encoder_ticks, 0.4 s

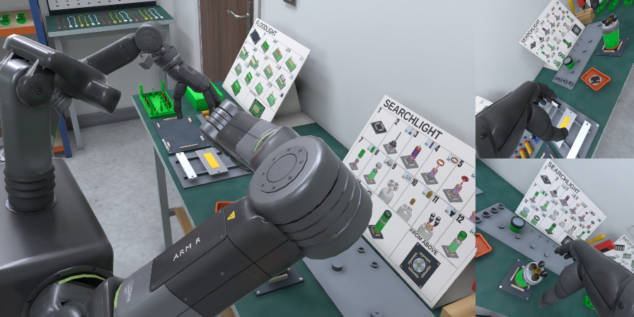R joints 144 24 -111 116 -91 78 -80, 461 -56 993, 0 0 -100, 98 -21 0, 96, tips 15 -12 123, 21 101 126, 4 105 125, -12 102 123, -28 100 105. L joints 106 73 -69 98 104 -80 -12, 493 350 1007, 0 0 -100, -77 64 0, 67, tips 15 -6 124, 21 -88 126, 4 -88 126, -13 -88 122, -28 -90 109. Torso joints 178. Base. Camera 33 -611 1533, 44 72 -53, 85 -52 0
3689,2316,787,3363,1017,2937,1142,96,15,-12,123,21,101,126,4,105,125,-12,102,123,-28,100,105,3257,2877,1258,3162,3232,1135,1910,67,15,-6,124,21,-88,126,4,-88,126,-13,-88,122,-28,-90,109,178,0,0,2048

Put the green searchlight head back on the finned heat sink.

3687,2330,782,3363,1011,2935,1129,96,15,-6,124,21,102,126,4,104,125,-13,105,121,-28,100,104,3257,2877,1258,3162,3232,1135,1910,68,15,-5,124,21,-90,126,4,-88,126,-13,-90,122,-28,-92,108,178,0,0,2048
